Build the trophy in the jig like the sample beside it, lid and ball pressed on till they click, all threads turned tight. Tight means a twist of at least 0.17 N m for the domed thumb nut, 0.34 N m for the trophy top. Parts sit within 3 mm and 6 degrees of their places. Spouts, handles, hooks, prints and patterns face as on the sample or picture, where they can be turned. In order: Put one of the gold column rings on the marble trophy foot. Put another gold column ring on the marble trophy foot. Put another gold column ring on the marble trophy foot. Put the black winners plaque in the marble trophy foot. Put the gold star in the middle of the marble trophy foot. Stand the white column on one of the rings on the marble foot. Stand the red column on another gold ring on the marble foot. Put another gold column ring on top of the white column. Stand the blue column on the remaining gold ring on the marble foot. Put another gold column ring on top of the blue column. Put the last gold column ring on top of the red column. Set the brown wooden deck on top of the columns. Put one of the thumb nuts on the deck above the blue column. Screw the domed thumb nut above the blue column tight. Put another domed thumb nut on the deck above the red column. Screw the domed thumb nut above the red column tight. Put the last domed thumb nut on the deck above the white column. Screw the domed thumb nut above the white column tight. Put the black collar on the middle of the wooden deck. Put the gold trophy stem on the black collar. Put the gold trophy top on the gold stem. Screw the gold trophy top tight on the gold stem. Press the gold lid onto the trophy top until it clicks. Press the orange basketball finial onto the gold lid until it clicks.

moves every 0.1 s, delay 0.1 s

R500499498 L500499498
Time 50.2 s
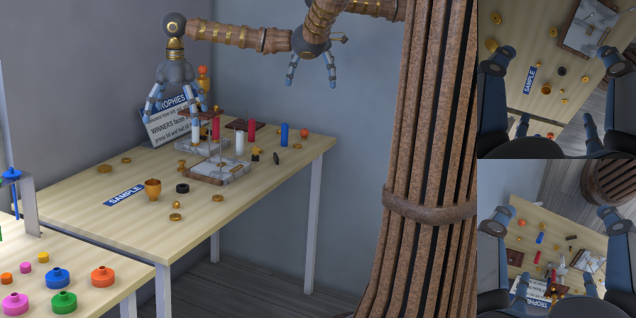C522 R572648807500600500421500439195t500390679i609500679m500609679r391500679e676584800 L456660733500600500579500561195t500610679i610500679m500390679r390500679e559597717

Le496506495
Le493516486
Le490521480
Le489521478
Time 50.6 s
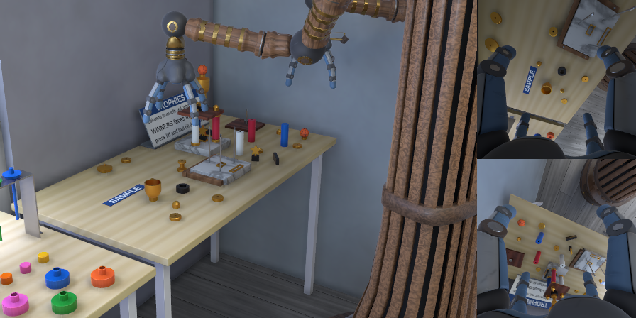C522 R572648807500600500421500439195t500390679i609500679m500609679r391500679e676584800 L456660733500600499579501561195t500610679i610500679m500390679r390500679e558603712

Le488519478
Le488518478
Le487516479
R500499499 L500500499e487514480
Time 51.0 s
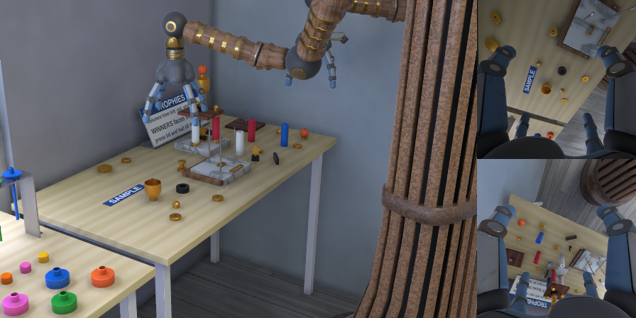C522 R572648807500600500421500439195t500390679i609500679m500609679r391500679e676584800 L456660733500600499579501561195t500610679i610500679m500390679r390500679e554611702

Le486513480
Le486512481
Le486510482
Le486508483
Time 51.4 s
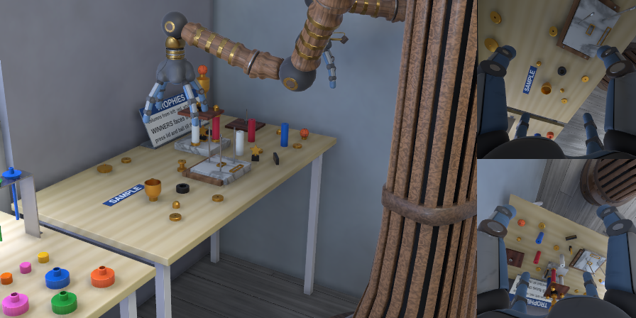C522 R572648807500600500421500439195t500390679i609500679m500609679r391500679e676584800 L456660733500600499579501561195t500610679i610500679m500390679r390500679e548617693

Le486507483
Le487507484
Le487506485
Le487505485
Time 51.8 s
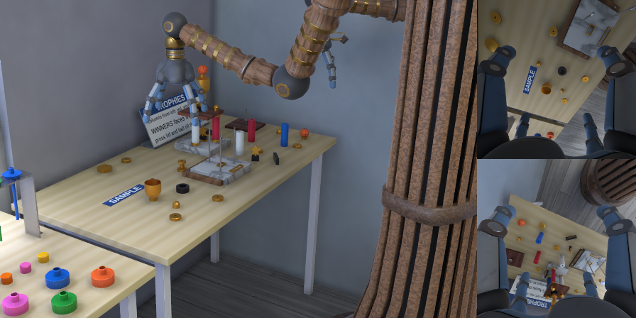C522 R572648807500600500421500439195t500390679i609500679m500609679r391500679e676584800 L456660733500600499579501561195t500610679i610500679m500390679r390500679e544621685

Le487503486
Le487503487
Le487503487
hold
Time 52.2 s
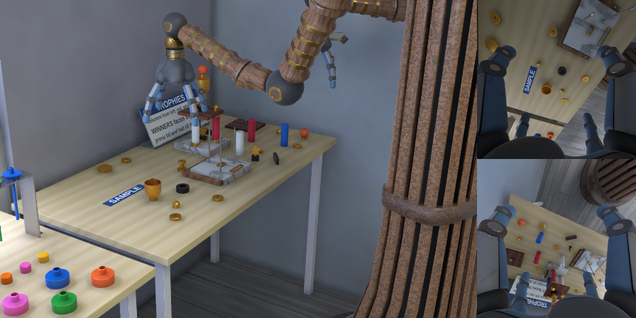C522 R572648807500600500421500439195t500390679i609500679m500609679r391500679e676584800 L456660733500600499579501561195t500610679i610500679m500390679r390500679e539623678

hold
hold
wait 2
L500499499
L499497501501500500500e494498499
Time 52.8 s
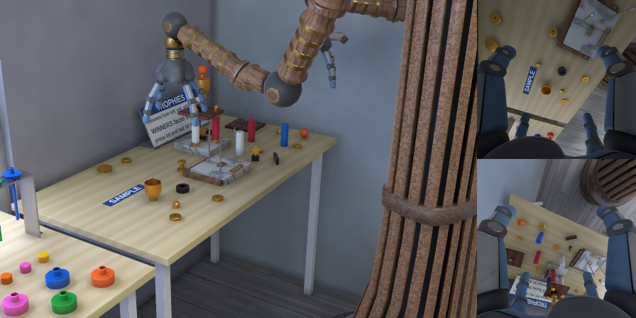C522 R572648807500600500421500439195t500390679i609500679m500609679r391500679e676584800 L456660733500600500579500561195t500610679i610500679m500390679r390500679e538623678

L497495503501500501500e492498499
L496494503501500501500e492497500
L496493505502500501500e492497500
L496491506502500502500e490497499
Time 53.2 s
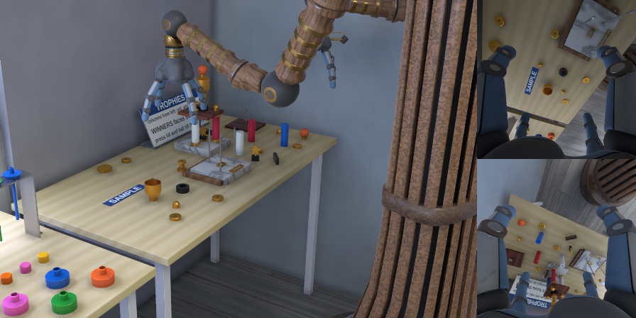C522 R572648807500600500421500439195t500390679i609500679m500609679r391500679e676584800 L454658735499600501579500561195t500610679i610500679m500390679r390500679e535623677

L495490507502500502500e489497498
L495489507503500502500e487496498
L495490507503500501500e486496496
L495490507503501501500e485496496
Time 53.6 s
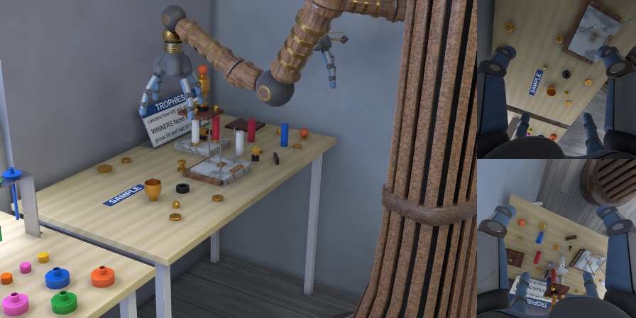C522 R572648807500600500421500439195t500390679i609500679m500609679r391500679e676584800 L452654738496600504579501561195t500610679i610500679m500390679r390500679e531622674

L495490507502501502500e484496495
L496490507502500502500e484496493
L496491505502500501500e483495492
L497493504e483495491
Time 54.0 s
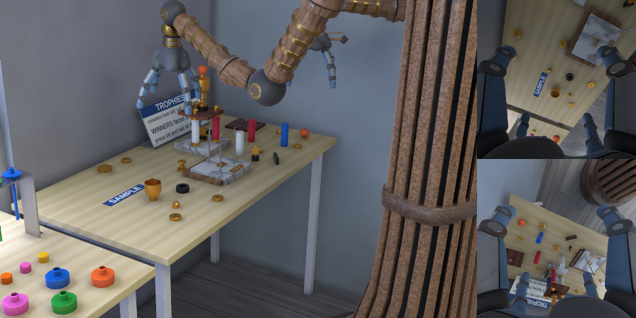C522 R572648807500600500421500439195t500390679i609500679m500609679r391500679e676584800 L450650742493600507580501561195t500610679i610500679m500390679r390500679e524621671

L498495502501501501500e484496490
Le485497488
L501499499501500500500e484496488
L502501498e484496487
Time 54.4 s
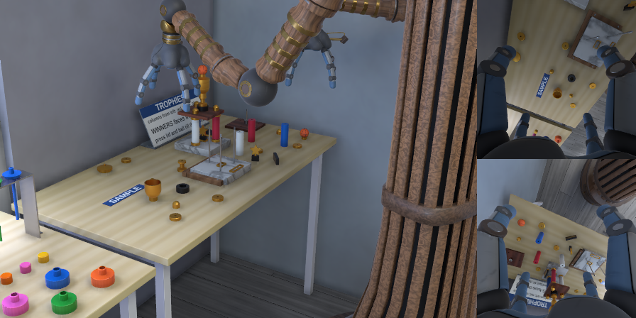C522 R572648807500600500421500439195t500390679i609500679m500609679r391500679e676584800 L449649743492599507580502560195t500610679i610500679m500390679r390500679e518620665

L502503496500500499500e485496487
L503505494499500498500e486496487
L504506493499500498500e487496487
L505508492499500498500e488497487
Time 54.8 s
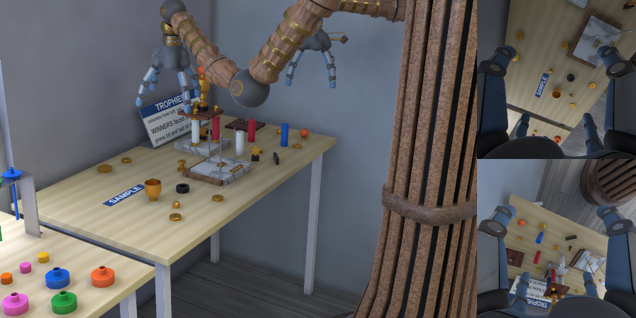C522 R572648807500600500421500439195t500390679i609500679m500609679r391500679e676584800 L450650742494600506580501560195t500610679i610500679m500390679r390500679e513619659

L506509491498500498500e489497487
L506509491498500498500e490497488
L506509490498500498500e491497489
L506509490498500498500e492497489
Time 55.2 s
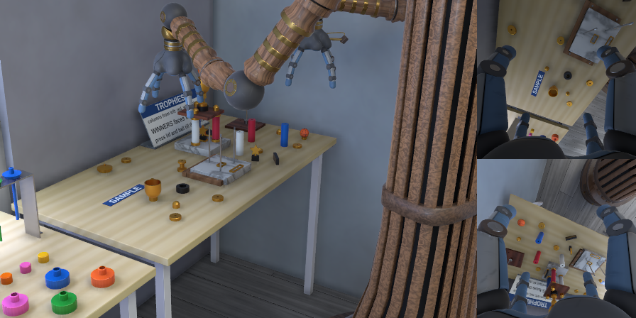C522 R572648807500600500421500439195t500390679i609500679m500609679r391500679e676584800 L453655738496600503580501560195t500610679i610500679m500390679r390500679e510618652

L505508491499499498500e492497491
L505507491499499498500e493497492
L505506492499500498500e494498494
L504505494499500499500e495498497
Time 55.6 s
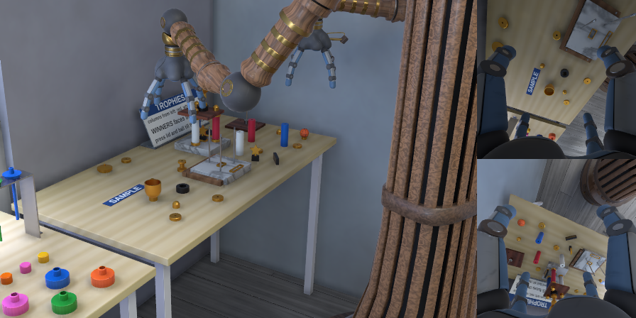C522 R572648807500600500421500439195t500390679i609500679m500609679r391500679e676584800 L455659734498600501579501561195t500610679i610500679m500390679r390500679e508618648

L503504496499500499500e496498499
L502502497e497497500
hold
hold
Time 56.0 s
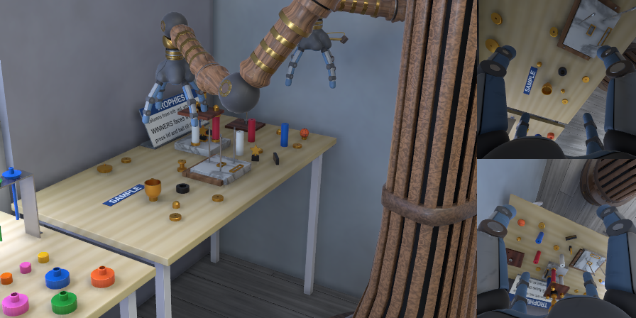C522 R572648807500600500421500439195t500390679i609500679m500609679r391500679e676584800 L456660733500600500580500561195t500610679i610500679m500390679r390500679e507618646

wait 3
L501498498
hold
hold
L501499499
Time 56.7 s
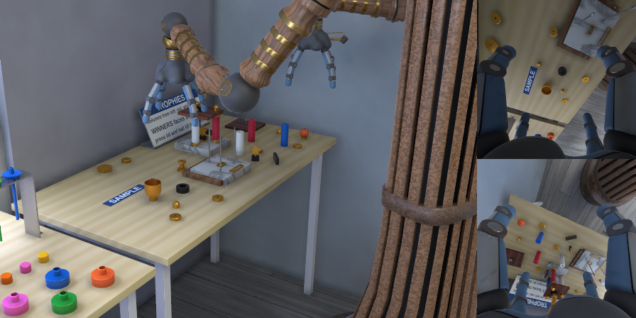C522 R572648807500600500421500439195t500390679i609500679m500609679r391500679e676584800 L456660733500600500580500561195t500610679i610500679m500390679r390500679e508618646

hold
Rt500502500i498500500m500498500r502500500 Lt500498500i498500500m500502500r502500500
R502496497500501500500t500508500i493500500m500493500r507500500 L501499499t500492500i492500500m500508500r508500500
R505493494500503500500t500512500i488500500m500488500r512500500 L501498499t500488500i488500500m500512500r512500500
R509494488500506500500t500510500i489500500m500489500r511500500 Lt500489500i489500500m500511500r511500500
R515499482500510500500t500508500i489500500m500489500r511500500 L501498499t500492500i489500500m500511500r511500500
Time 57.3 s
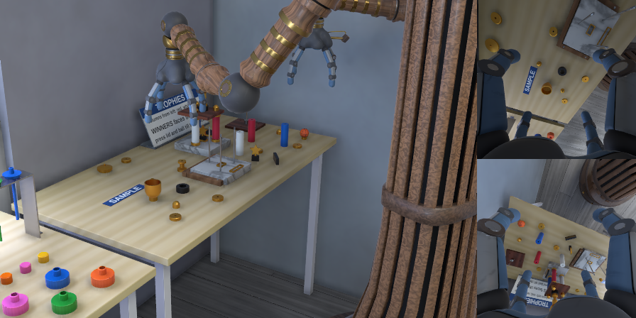C522 R574646804500600500418500443176t500402679i597500679m500597679r402500679e678585799 L456660733500600500580500561175t500598679i598500679m500402679r402500679e508618646

R520504475500513500500t500505500i489500500m500489500r511500500 L501498499t500495500i489500500m500511500r511500500
R523508470500516500500t500505500i489500500m500489500r511500500e520512489 Lt500495500i489500500m500511500r511500500
R526510468500517500500t500506500i489500500m500489500r511500500e522503493 Lt500494500i489500500m500511500r511500500
R527511468500517499500t500507500i489500500m500489500r511500500e522508488 Lt500493500i489500500m500511500r511500500
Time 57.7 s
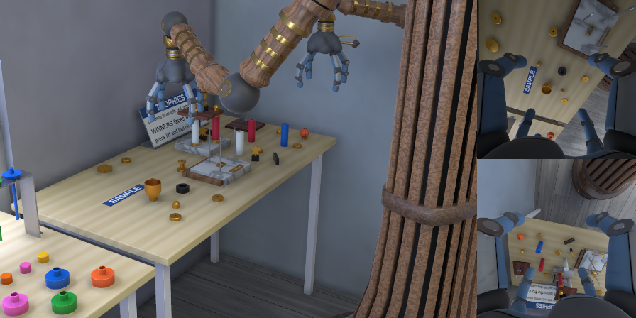C522 R584649792499600501407500464155t500410679i584500679m500584679r416500679e688590794 L456659733500600500580500561155t500590679i584500679m500416679r416500679e507618646

R526511468499517499500t500508500i489500500m500489500r511500500e520512484 Lt500492500i489500500m500511500r511500500
R524511469499517500500t500509500i489500500m500489500r511500500e520504490 Lt500491500i488500500m500512500r512500500
R522509472500515500500t500509500i489500500m500489500r511500500e518501493 Lt500491500i488500500m500512500r512500500
R518506477500512499500t500509500i488500500m500488500r512500500e513506491 Lt500491500i488500500m500512500r512500500
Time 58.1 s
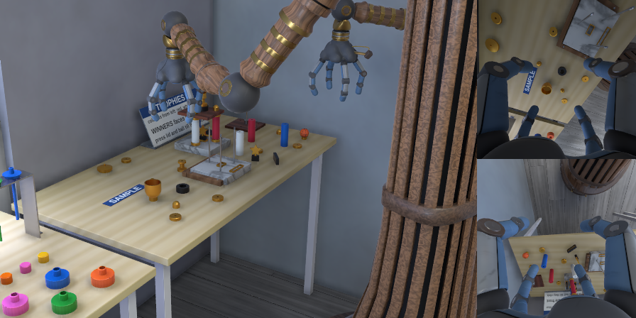C522 R594654779499600501401499488130t500421679i571500679m500571679r429500679e698593788 L456659733500600500580500561129t500579679i570500679m500430679r430500679e507618646

R513502484499508499500t500509500i488500500m500488500r512500500e507507491 Lt500491500i488500500m500512500r512500500
R508500490499505500500t500509500i488500500m500488500r512500500e504504494 Lt500491500i488500500m500512500r512500500
Rt500511500i487500500m500487500r513500500 Lt500489500i488500500m500512500r512500500
Rt500512500i487500500m500487500r513500500 Lt500488500i487500500m500513500r513500500
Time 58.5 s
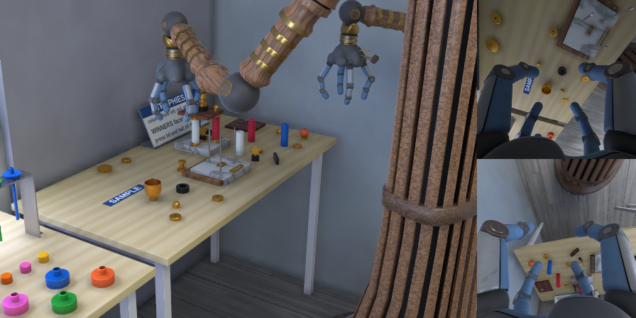C522 R598654775499600500400499497104t500433679i556500679m500556679r444500679e702595785 L456659733500600500580500561103t500567679i556500679m500444679r444500679e507618646

R501499499t500512500i489500500m500489500r511500500 Lt500488500i489500500m500511500r511500500
R501499499t500513500r506500500 Lt500487500i494500500m500506500r506500500
Rt500513499r504500499 Lt500487500i497500500m500503500r503500500
Rt500503499i494500498m500494498r506500498 Lt500497499i494500499m500506499r506500499
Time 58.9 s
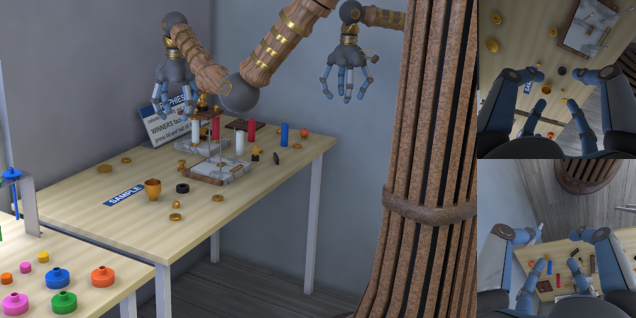C522 R598654775499600500400499497076t500450679i546500679m500546679r454500679e702595785 L456659733500600500580500561076t500550679i546500679m500454679r454500679e507618646

R501499499t500510497i483500494m500483494r518500494 Lt500490496i482500494m500518494r518500494
R501499498t500504500i501500500m500501500r499500500 Lt500498500i499500500m500501500r501500500
Rt500506499i495500499m500495499r505500499 Lt500491498i493500497m500507497r507500497
Rt500499502i509500503m500509503r491500503 Lt500501502i510500503m500490503r491500503
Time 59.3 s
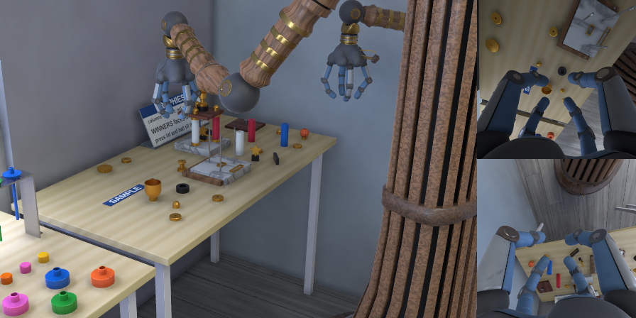C522 R598654775499600500400499497063t500456678i539500677m500539677r461500677e702595785 L456659733500600500580500561061t500544678i538500677m500462677r462500677e507618646

Rt500499501 Lt500501501i507500502m500493502r493500502
hold
B502502502
B508509509
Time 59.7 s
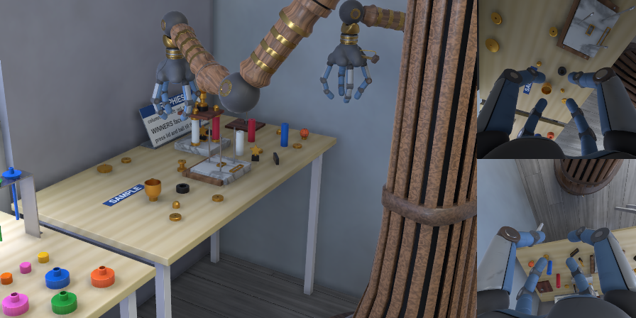C522 R598654774499600500400499497069t500455679i544500679m500544679r456500679e702595785 L456659733500600500580500561068t500544679i544500679m500456679r456500679e507618646

B518520518
B527530528
B533538535
B537543540
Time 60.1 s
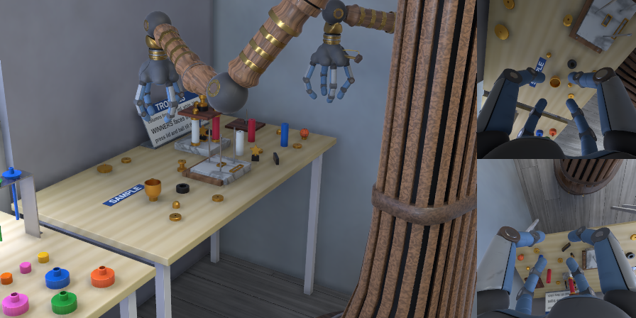C522 R573654773499600500401499489070t500455679i545500679m500545679r456500679e674595791 L434659720499600499574501567069t500545679i544500679m500456679r456500679e492618638

B539545541
R504498498 B537543540
B533538535
B526530529
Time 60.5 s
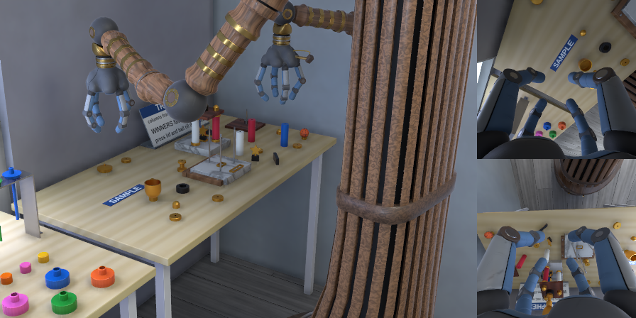C522 R533654765500600500403500477070t500455679i545500679m500545679r456500679e633595796 L402660696500600500566500575069t500545679i544500679m500456679r456500679e470618622

R504499500500500500500 B518521520
B509510510
hold
hold
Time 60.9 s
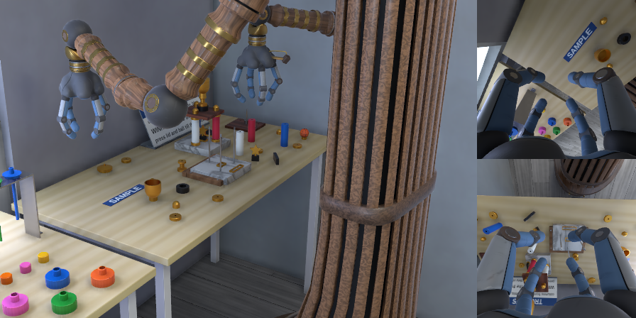C522 R521654762501600500404501473070t500455679i545500679m500545679r456500679e620595797 L392660688500600500563500578069t500545679i544500679m500456679r456500679e464618616

hold
hold
hold
hold
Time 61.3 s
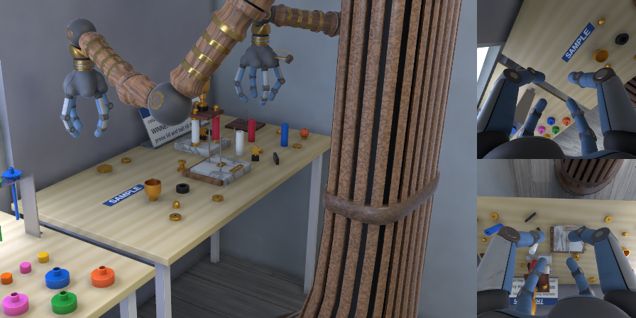C522 R522654763500600500404500473070t500455679i545500679m500545679r456500679e620595797 L394659689500600500563500578069t500545679i544500679m500456679r456500679e464618617

hold
hold
hold
hold
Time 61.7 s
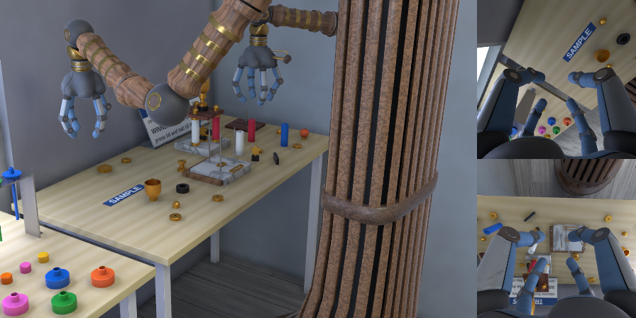C522 R522654762500600500404500473070t500455679i545500679m500545679r456500679e620595797 L393659689500600500563500578069t500545679i544500679m500456679r456500679e464618617

hold
R500499499 L500499499
Re497504502 Le496502502
Re496507502 Le495506502
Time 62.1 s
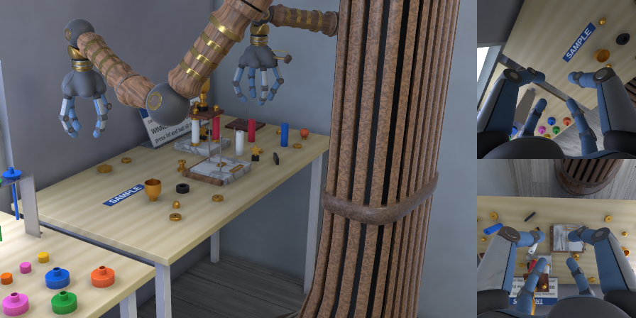C522 R522654763500600500404500474070t500455679i545500679m500545679r456500679e620596797 L393659689500600500563500578069t500545679i544500679m500456679r456500679e464619617

Re496509503 Le494507502
Re495509503 Le493507502
Re495510504 Le493508502
R501499499e494511504 Le490508500
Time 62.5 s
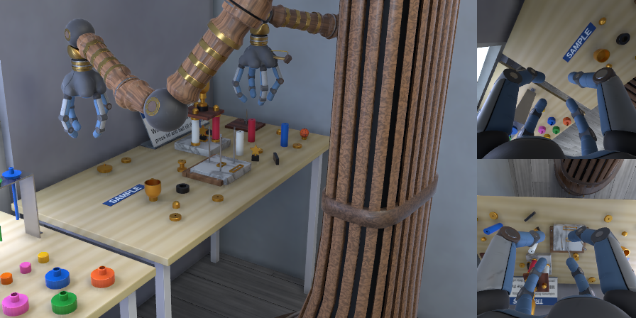C522 R522654762500600500404500473070t500455679i545500679m500545679r456500679e619600798 L393659689500600500563500578069t500545679i544500679m500456679r456500679e462623617

Re494513504 L501498500e484505494
Re493514505 Le479502488
Re492514505 Le477500485
Re492514505 Le477500486
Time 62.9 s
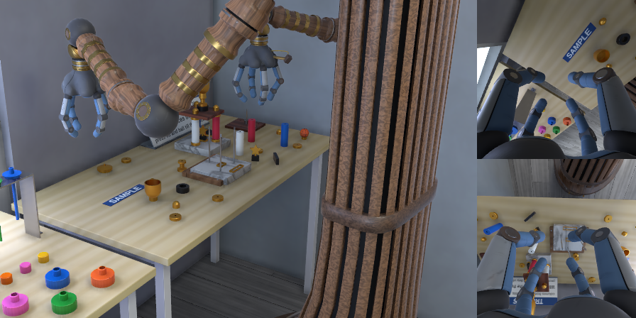C522 R522654762500600500404500473070t500455679i545500679m500545679r456500679e617606800 L394659689499600499563501578069t500545679i544500679m500456679r456500679e455625612

Re492514506 Le478500488
Re491515506 Le479500489
Re491515505 Le480500490
Re491514505 L500499499e482500492
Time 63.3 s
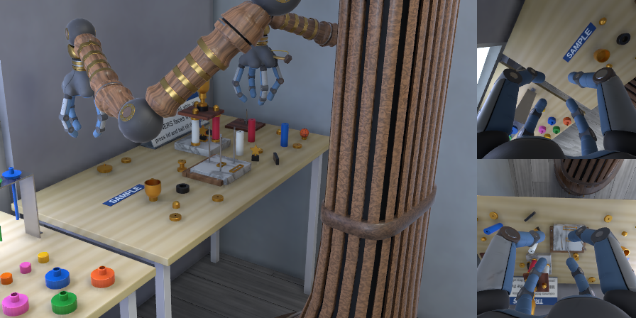C522 R522654762500600500404500473070t500455679i545500679m500545679r456500679e614612803 L394659689499600500563501578069t500545679i544500679m500456679r456500679e446626606

Re491513505 Le483500493
Re491513506 L501499499e484500494
Re490513506 Le485501495
Re490513506 Le486502496
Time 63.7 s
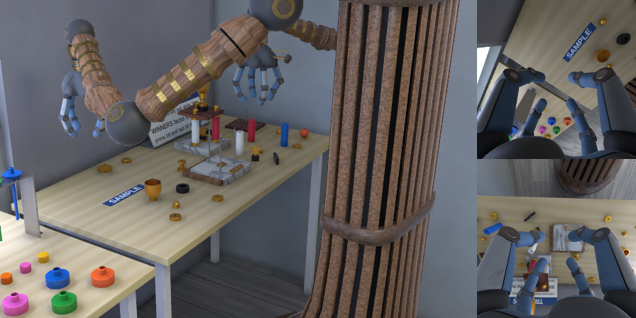C522 R522654762500600500404500474070t500455679i545500679m500545679r456500679e611618805 L394659689499600500563501578069t500545679i544500679m500456679r456500679e440626603

Re490513506 Le487502497
Re491511506 Le488502498
Re492509505 L501500500e490501499
R501500500e493507504 Le492501499
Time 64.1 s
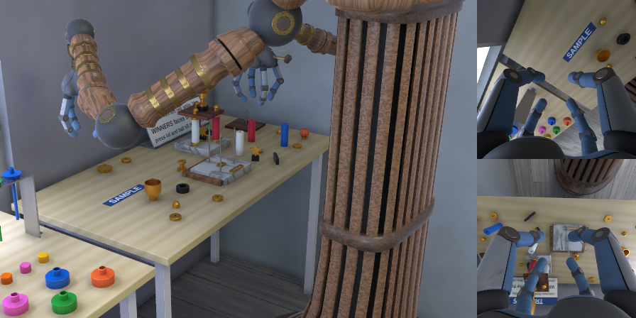C522 R522654762500600500404500474070t500455679i545500679m500545679r456500679e607623807 L393659689500600500563501578069t500545679i544500679m500456679r456500679e435627601

Re494505504 Le493500500
Re496503504 Le495500500
hold
Re498500502 L501500499e497500501
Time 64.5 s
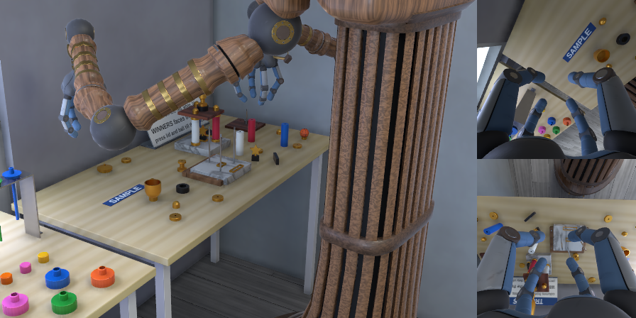C522 R522654762500600500404500474070t500455679i545500679m500545679r456500679e606625809 L393659689500600500563500578069t500545679i544500679m500456679r456500679e433628600

R501501499 L501500499
hold
hold
hold
R500497497500499499500i499500500m500499500e495493505
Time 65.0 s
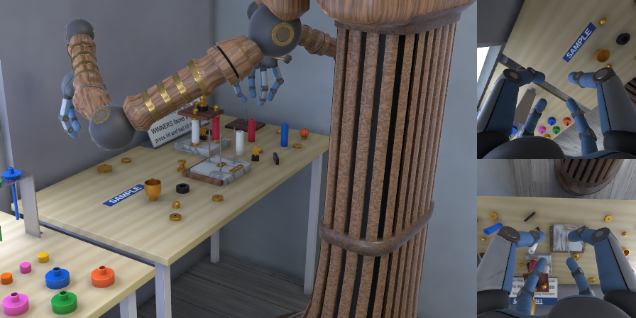C522 R522654762500600500404500474070t500455679i545500679m500545679r456500679e606625809 L393659689500600500563500578069t500545679i544500679m500456679r456500679e432628600

R497497493499499498500t500505499i492500498m500492498r507500498e490485509
R493503486498498496500t500502500i497500500m500497500r502500500e483476512
R490511479496496494500t500505499i492500498m500492498r508500498e476469513
R487520471495494492500t500500501i502500501m500502501r499500501e465463513
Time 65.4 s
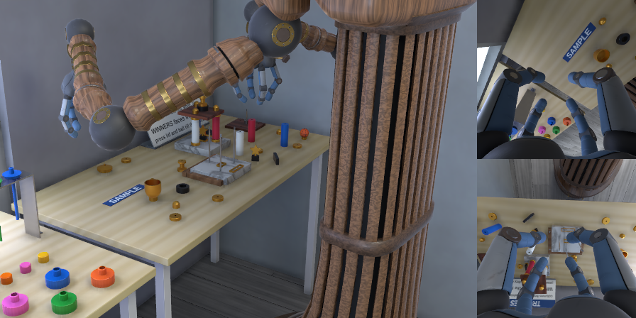C522 R520655758505600498404504471062t500458678i540500678m500540678r459500678e598615814 L394659689500600500563500578069t500545679i544500679m500456679r456500679e432628600

R484527466495493490500e453461510
R482531464495493490500e445465503
R482532463495493490500e444487492
R482531463495493489500e447510483
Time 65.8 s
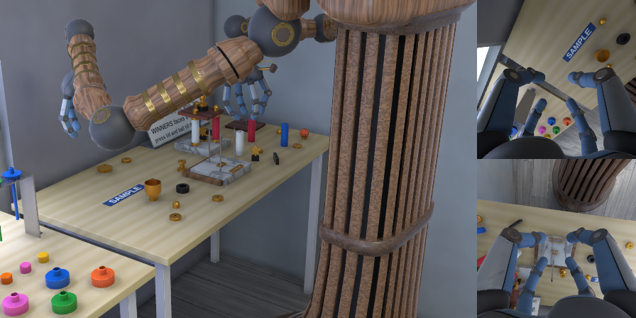C522 R513667743521598493409516461064t500458679i542500679m500542679r459500679e575602814 L393660689500600500563500578069t500545679i544500679m500456679r456500679e432628600

R483532463495493489500e449521476
R483532463495493490500e451522472
R483532462496493490500
R482532462496493489500
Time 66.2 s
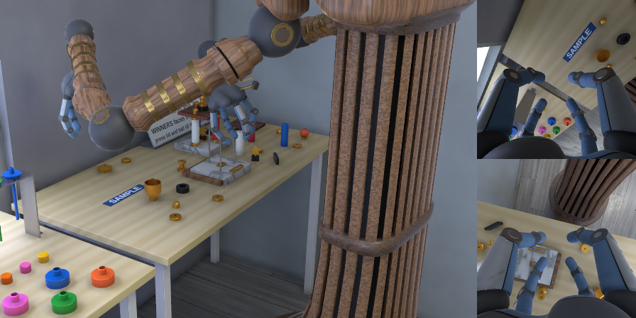C522 R506681727539592489418529450064t500458679i542500679m500542679r459500679e553611802 L393660689500600500563500578069t500545679i544500679m500456679r456500679e432628600

R483532463497494489500e453517462
R484532465498494490500e451503462
R485532467498494491500e455502460
R488532474498495493500e468511463
